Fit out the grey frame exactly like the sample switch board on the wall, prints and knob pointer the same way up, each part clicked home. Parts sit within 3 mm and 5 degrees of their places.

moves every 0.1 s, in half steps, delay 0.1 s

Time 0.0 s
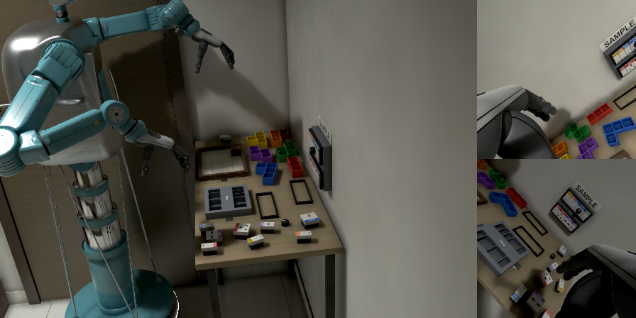C525 R435650556500600500598500519096t515488623i521606624m504606625e347611520 L471605655500600500402500481096t515512623i521394624m504394625e421571718

hold
B501498498
B505491493
B510482487
B515473481
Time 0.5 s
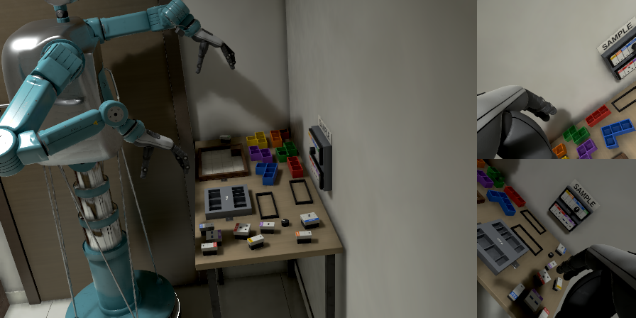C525 R436650552500600500599500517096t515488623i521606624m504606625e348611516 L474605650500600500401500483096t515512623i521394624m504394625e425571713

B519464475
B523457470
B526452466
B528448462
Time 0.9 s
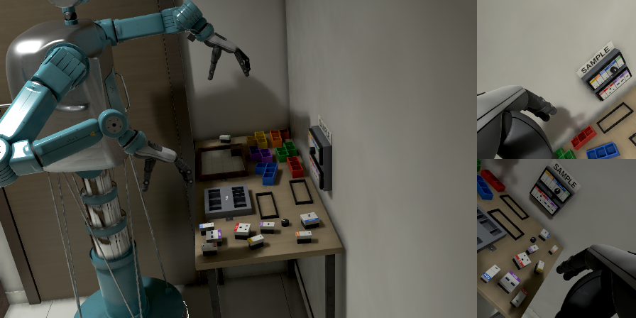C525 R441650527500600500600500508096t515488623i521606624m504606625e349611500 L488605621500600500400500492096t515512623i521394624m504394625e445571690

B529444460
B530442459
B530442458
B529444459
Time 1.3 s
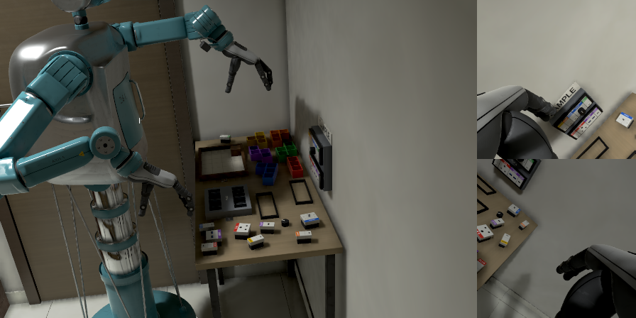C525 R444650493500600500600500495096t515488623i521606624m504606625e349611478 L502606580500600500400500505096t515512623i521394624m504394625e468571654

B528446461
B526450464
B524455468
B521462473
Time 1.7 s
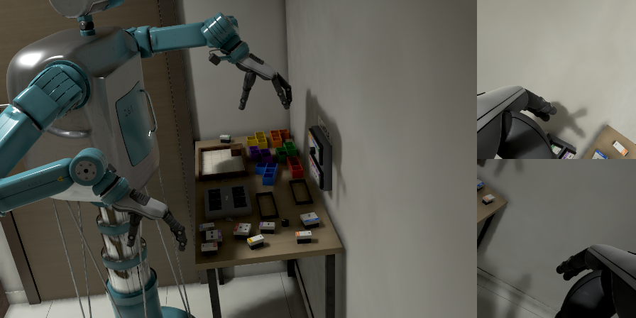C525 R442650463500600500599500484096t515488623i521606624m504606625e346611459 L510606542500600500401500517096t515512623i521394624m504394625e484571620

B517469478
B512478483
B507486490
B503495496
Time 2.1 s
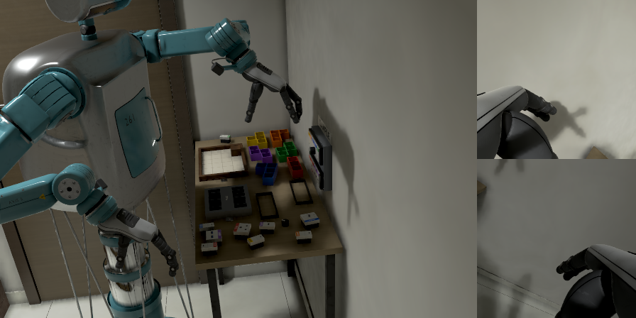C525 R440651448500600500598500478096t515488623i521606624m504606625e344611450 L512606524500600500402500522096t515512623i521394624m504394625e491571603

hold
hold
hold
hold
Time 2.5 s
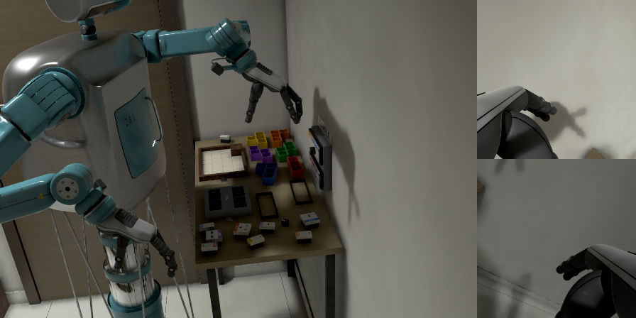C525 R440650449500600500598500478096t515488623i521606624m504606625e344611450 L512605525500600500402500522096t515512623i521394624m504394625e491571603

hold
hold
hold
E507494
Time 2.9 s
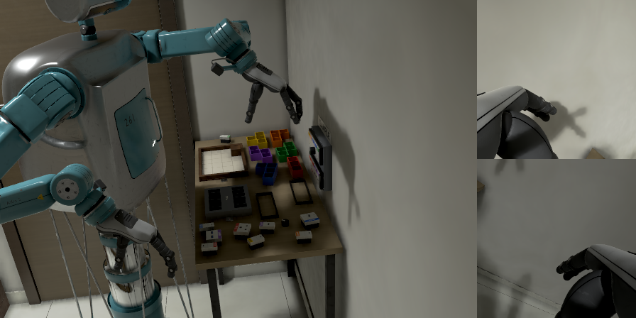C525 R440650449500600500598500478096t515488623i521606624m504606625e344611450 L512605525500600500402500522096t515512623i521394624m504394625e491571603

E525480
E543466
E548463
E534474
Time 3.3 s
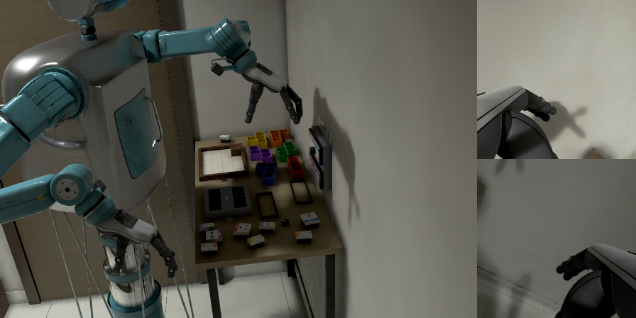C525 R440650449500600500598500478096t515488623i521606624m504606625e344611450 L512605525500600500402500522096t515512623i521394624m504394625e491571603

hold
hold
hold
hold
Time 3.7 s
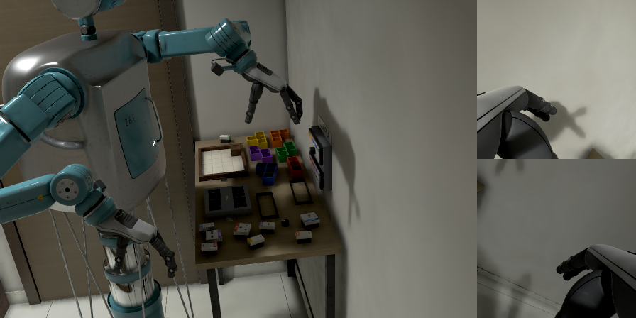C525 R440650449500600500598500478096t515488623i521606624m504606625e344611450 L512605525500600500402500522096t515512623i521394624m504394625e491571603

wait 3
Li499500500m500509500
Li497500500m500530494
Li495500500m501553474
Li495500500m502550453
Lm501530457
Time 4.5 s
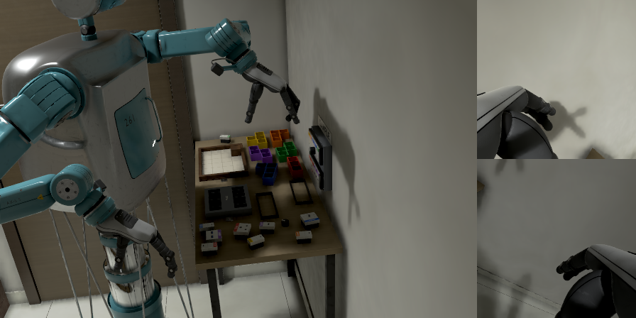C525 R440650449500600500598500478096t515488623i521606624m504606625e344611450 L512605525500600500402500522080t515512623i517395624m505438610e491571603

Lm501509476
Lm501501492
Lm500500498
hold
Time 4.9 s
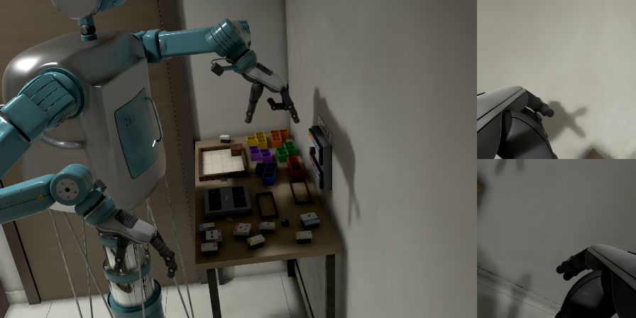C525 R440650449500600500598500478096t515488623i521606624m504606625e344611450 L512605525500600500402500522072t515512623i515395624m506456575e491571603

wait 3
L495530503502496500500t500498501i500506502
L488564509504490499500t500493502i500513502
L484590512508484498500t500488501i500516501
L483604514510480498500t500488501i500512500
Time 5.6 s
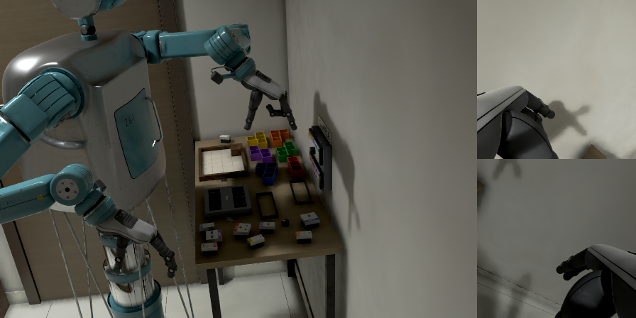C525 R440650449500600500598500478096t515488623i521606624m504606625e344611450 L510615526500600502401500517063t515508624i515404626m506456575e491577602

L479612515512478499500t500490500i500510500e493550479
L479612515512476499500i500505500e490548474
L481612515512474499500t500496499i500504500
L481612515513472501500t500492499i500503499
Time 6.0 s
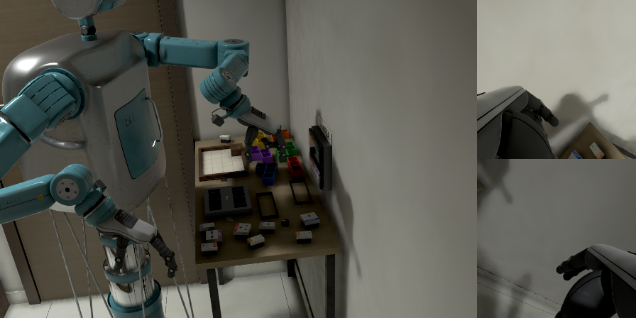C525 R440650449500600500598500478096t515488623i521606624m504606625e344612450 L506639530500599511400500500045t515496625i515416626m506456575e489588597

L481612515513472501500t500496500i500506500m500500499
L481610515513472501500t501477498i502525496m500500497
L481610515513474501500t500499500i500500501m500501500e460576468
L481612515513476501500t500500499i500493501e451582472
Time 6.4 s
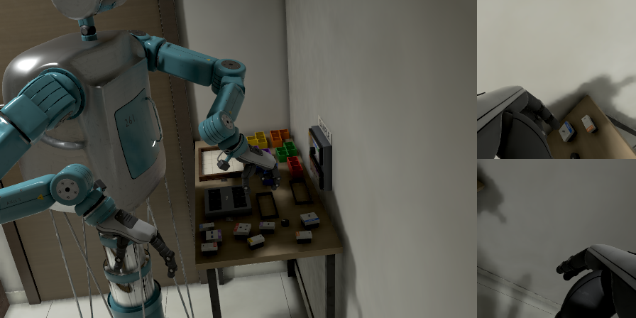C525 R440650449500600500598500478096t515488623i521606624m504606625e344611450 L502663533496598520402500479023t516482624i516431624m506456573e482604589

L481612516511478504500t500506500i499487501e446576471
L483608514509480504500t500502500e444566471
L488586511507486503500e450552476
L493558506504492501500
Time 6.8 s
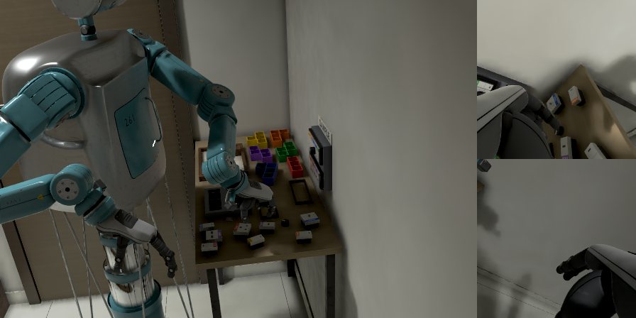C525 R440650449500600500598500478096t515488623i521606624m504606625e344611450 L498686537489596527407499463034t515487624i515419625m506457574e470618583

L498530502
L500510500500498498500
hold
hold
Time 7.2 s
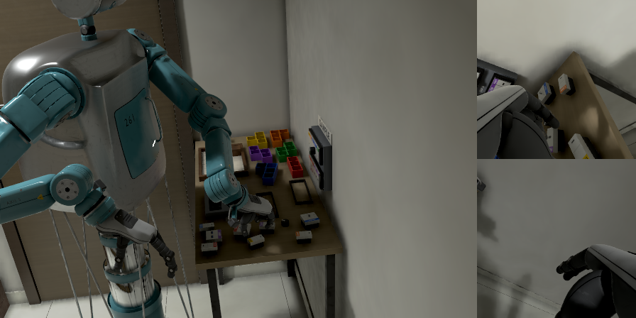C525 R440650449500600500598500478096t515488623i521606624m504606625e344611450 L497692537488595527408500460034t515487624i515419625m506457574e468620581

L496524511
L492546520500502500500e483530514
L493544516e479528509
L497532505
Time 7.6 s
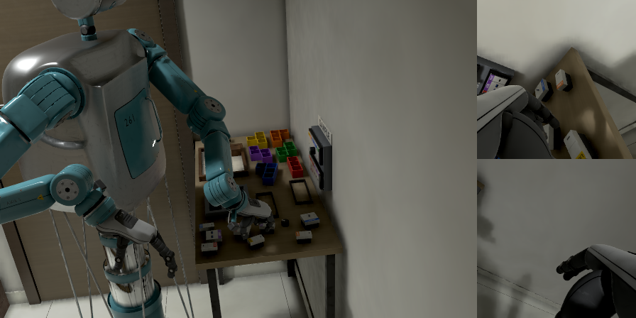C525 R440650449500600500598500478096t515488623i521606624m504606625e344611450 L496698540488595528408500461034t515487624i515419625m506457574e465624583

L500520500
L500514500
hold
hold
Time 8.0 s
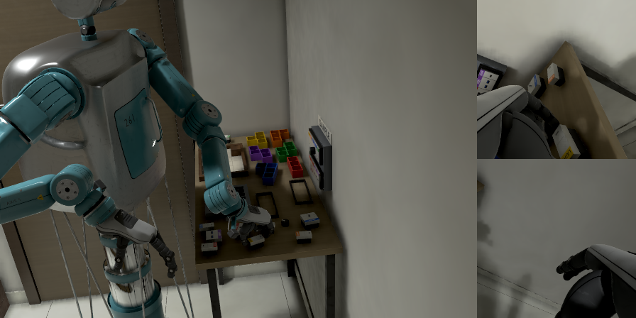C525 R440650449500600500598500478096t515488623i521606624m504606625e344611450 L496702540489595528408500461034t515487624i515419625m506457574e463625582

hold
Lt500494500i500505500
hold
Li500505500
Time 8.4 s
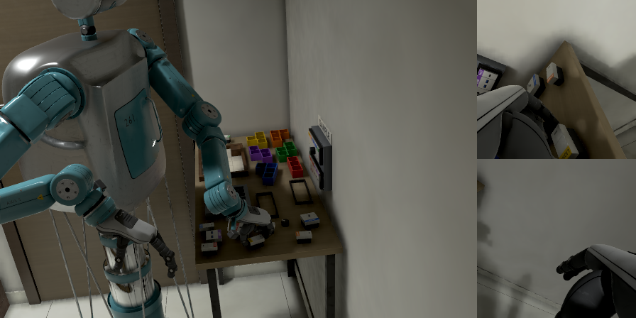C525 R440650449500600500598500478096t515488623i521606624m504606625e344611450 L496702540489595527408500461029t515483624i515422625m506457574e463625582

Lt500496500i500505500
Lt500496500i500505500
Lt500497500i500503500
Lt500490498i501510498m500500498
Lt501483496i502517496m500500497
L500482500t501481496i502519496m500500497
L500448500t501480496i502520496m501500497
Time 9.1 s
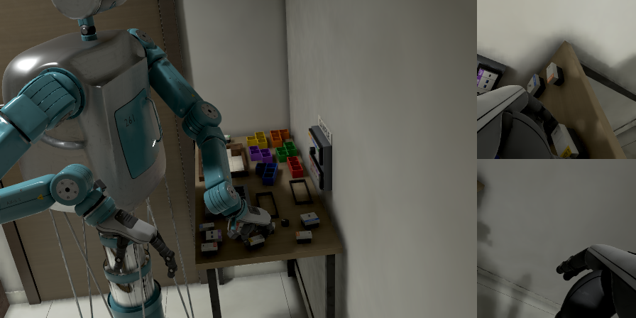C525 R440650449500600500598500478096t515488623i521606624m504606625e344611450 L496702540489595528408500461024t515481624i516426625m506457572e464625582

L499434513500516500500m501500497
L495450534500546500500m500500497
L489474554500568500500m500500497e554486613
L486490567500578500500e550476622
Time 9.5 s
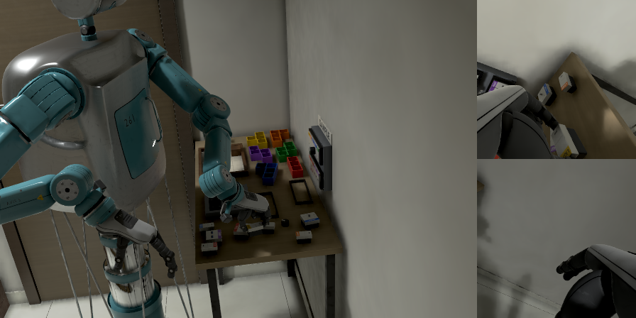C525 R440650448500600500598500478096t515488623i521606624m504606625e344611450 L495691544496596529402501483024t515481624i515426626m506457569e474622600

L485496569502580502500m500500497e541468622
L484500567502580502500e531460620
L484500565500580502500t502480495m500500497e522452616
L484500565500582502500e513444612
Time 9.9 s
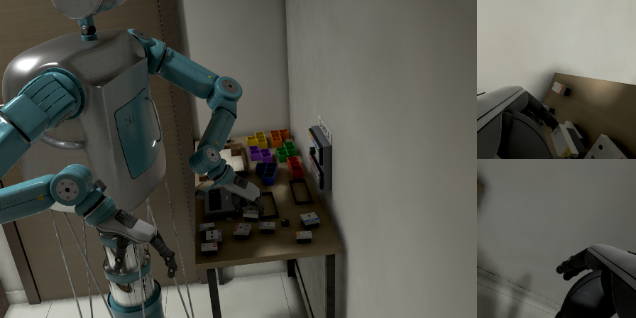C525 R440650449500600500598500478096t515488623i521606624m504606625e344611450 L493690559513595527409501542024t515481624i515426626m506457565e481614626

L485502563500582500500e505440605
L489502560500580500500i502520495m500499499
L489502560500580502500e481446598
L489500560500580502500e470452595
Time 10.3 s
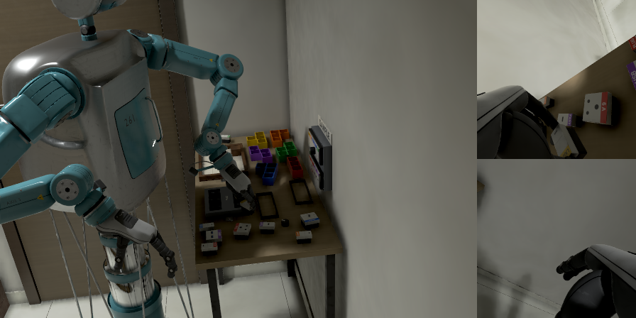C525 R440650449500600500598500478096t515488623i521606624m504606625e344611450 L490690572526595515449500586024t515480624i515426626m506456563e480601648

L491500559500580502500e470452578
L493502559500582500500e485446551
L493502559500582500500
L493500559500580502500
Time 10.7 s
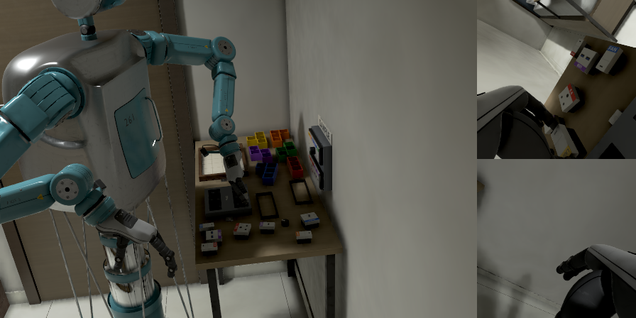C525 R440650449500600500598500478096t515488623i521606624m504606625e344611450 L488690584530595497508500600024t515480624i515426625m506456563e476590660

L495500562502580502500
L495502562502580500500e507474496
L496502564500580500500e493502508
L495502569502582502500e490512510
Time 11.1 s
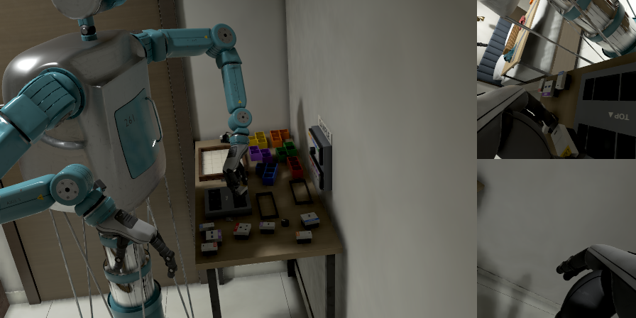C525 R440650449500600500598500478096t515488623i521606624m504606625e344611450 L485690597524595480563501577024t515480624i515426625m506456563e476585661

L496502573504582501500e490520508
L494504575504580499500e488528509
L495504569502570500500e489528507
L497508552502552500500e496522499
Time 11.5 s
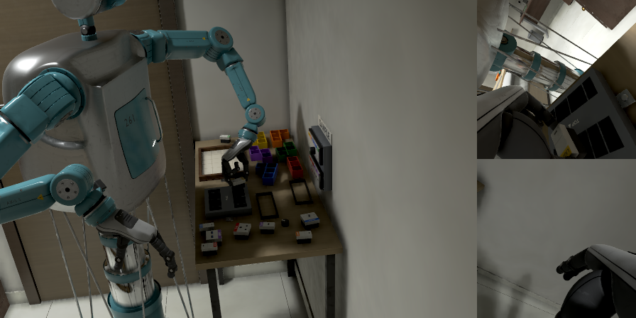C525 R440650449500600500598500478096t515488623i521606624m504606625e344611450 L483690613508595471596500528024t515480624i515426625m506456563e473590664

L500508529502532500500e499516496
L502504510
hold
L502500500500500500500
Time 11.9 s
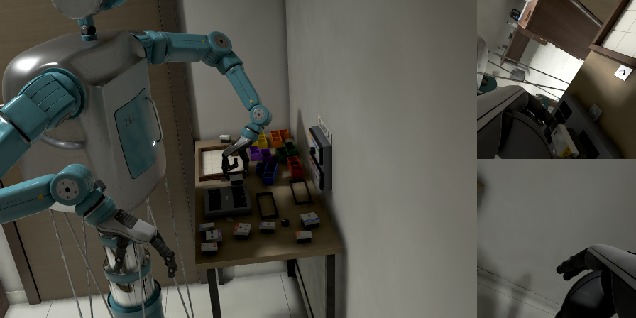C525 R440650449500600500598500478096t515488623i521606624m504606625e344611450 L482691619502595470600500508024t515480624i515426625m506456563e473592664

hold
hold
L500508500
L498516502500500502500
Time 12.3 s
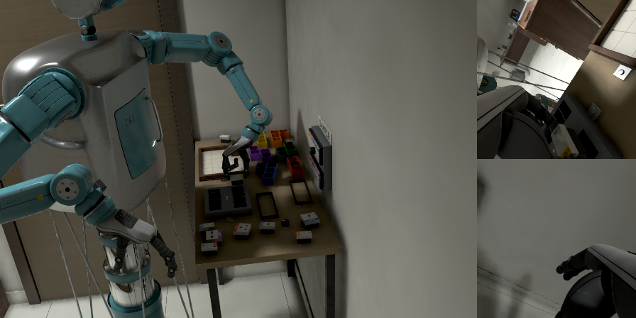C525 R440650449500600500598500478096t515488623i521606624m504606625e344611450 L482691619502595470600500508024t515480624i515426625m506456563e473592663

L498520500
L500520500
L500518500
L500516500
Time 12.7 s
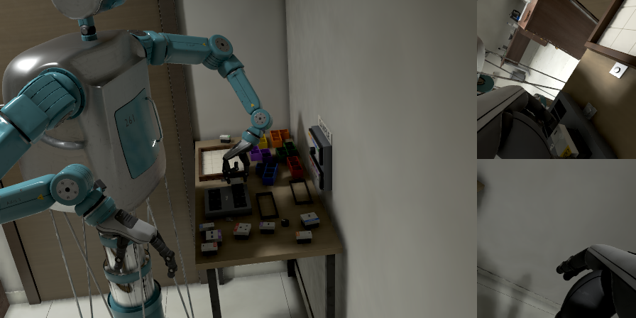C525 R440650449500600500598500478096t515488623i521606624m504606625e344611450 L482695619501595470600501508024t515480624i515426625m506456563e474595661

L502516500
L500518500
L500514500
hold
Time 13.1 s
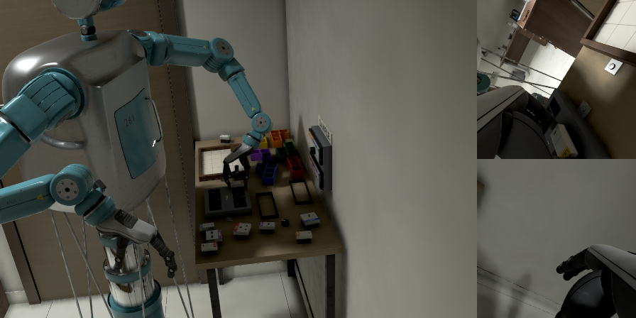C525 R440650449500600500598500478096t515488623i521606624m504606625e344611450 L482698619501595470600501508024t515481624i515427625m506456563e474597660

hold
Lt501485497i502515497m500499500
Lt500495499i500505499
Lt500501500i500499500m500501500
Lt500501500i500499500m500501500
Lt500502500i500499500
Lt500502500i500498500
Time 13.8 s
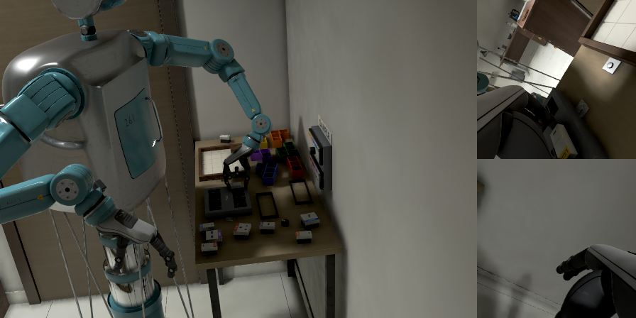C525 R440650449500600500598500478096t515488623i521606624m504606625e344611450 L482699619501595470600501508027t515482624i515424625m506456563e474597660

Lt500503500i500497500
hold
L500496500502502500500t500501500m500500504
L504480499508500498500m500500506
L510464498516500497500m500500508
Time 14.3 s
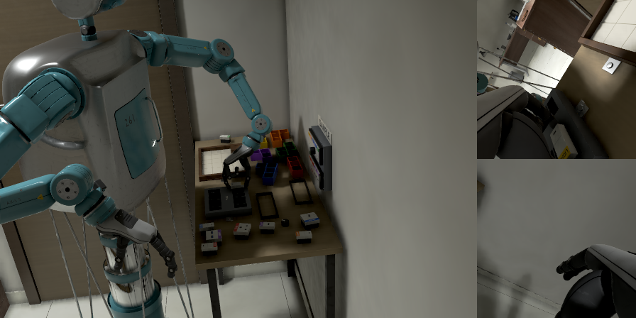C525 R440650449500600500598500478096t515488623i521606624m504606625e344611450 L483697619502596473600500507031t515485624i515421625m506456567e474596660

L519472494524500497500m500500506e510484492
L527490492530498495500m500500505e521496473
L529500492530498495500
L527502494528500496500
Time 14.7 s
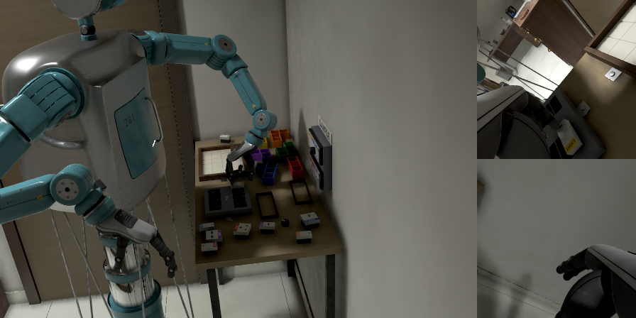C525 R440650449500600500598500478096t515488623i521606624m504606625e344611450 L488694618505600492600495508031t515485624i515421625m506457573e478593655

L516510497518500498500
L506518499
L504530501i501501500
L508540500500500498500i501502500
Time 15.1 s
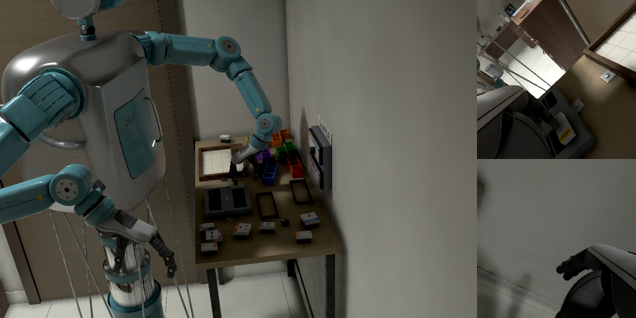C525 R439650449500600500598500478096t515488623i521606624m504606625e344611450 L490695618504600500600496507032t515485624i515420625m506456574e481595650

L509538502i501503501
Li500503501
L502502502500500500500t501501500i500502501
Li500502501
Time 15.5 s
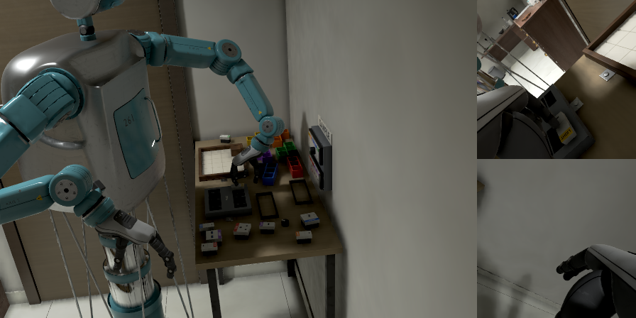C525 R440650448500600500598500478096t515488623i521606624m504606625e344611450 L490696618501600501600499507031t515485624i515421625m506456574e481596649

Li500501501
hold
Li500499500
L499494496t500501501i500497500
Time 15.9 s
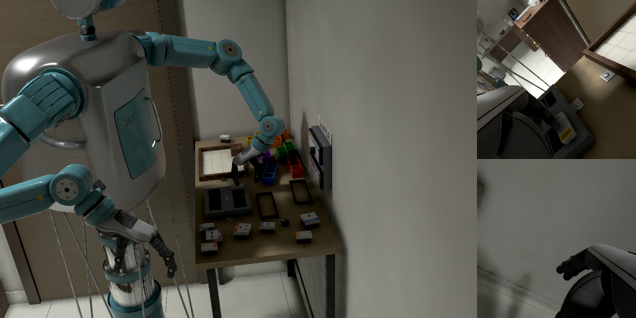C525 R440650449500600500598500478096t515488623i521606624m504606625e344611450 L490696618502600501600498507031t515486624i516422626m506456574e481596649

L495470487i500496500
L486458464t500501500
L475468432i500499500
L467484407
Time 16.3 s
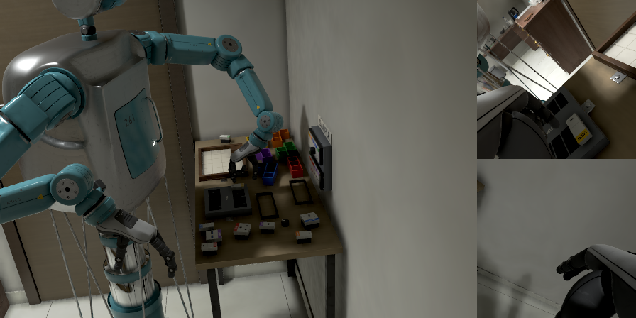C525 R440650449500600500598500478096t515488623i521606624m504606625e344611450 L487690610503600501600497507034t515487624i516419626m506456574e483592648

L465494397498500500500i500501500
L463498398
L463500398498498502500
L463500398e517510429
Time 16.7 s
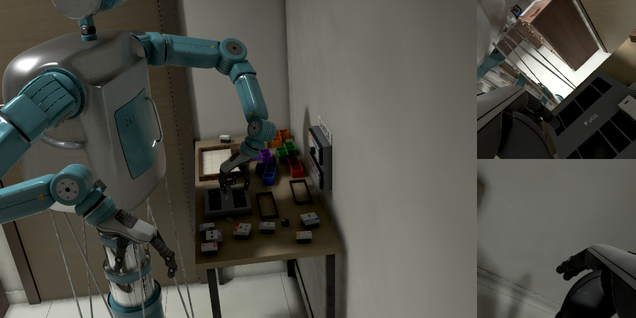C525 R440650449500600500598500478096t515488623i521606624m504606625e344611450 L480689588503600501600497507034t515487624i516419626m506456574e487595636

L463500398
L465500399498500500500
L463500400
L463500398
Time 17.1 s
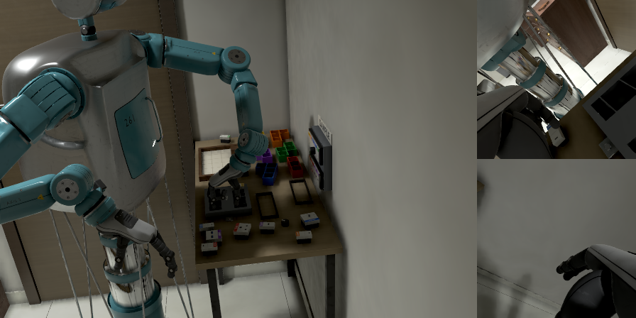C525 R440650449500600500598500478096t515488623i521606624m504606625e344611450 L472689566502600501600498508034t515487624i516419626m506456574e489598619

L465502397498500500500
L470508412
L479518443
L490520472498498500500
